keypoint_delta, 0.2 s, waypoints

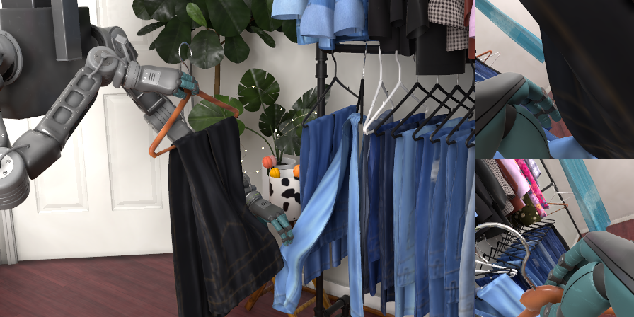R -124 206 1517, 55 44 71, 80 -5 -60, 13, tips 15 31 124, 23 59 125, 8 59 125, -10 43 56. L 109 692 1715, 42 89 -16, -53 38 76, 51, tips 15 -14 124, 24 -80 125, 6 -80 126, -10 -40 67. Base. Camera 1192, -1 25 97, 100 2 0

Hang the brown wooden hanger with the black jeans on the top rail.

R500498499511500493490501508t504531488i498485494m497483490 L502516490497502504502499497t500500500i500500500m500500500r500500500
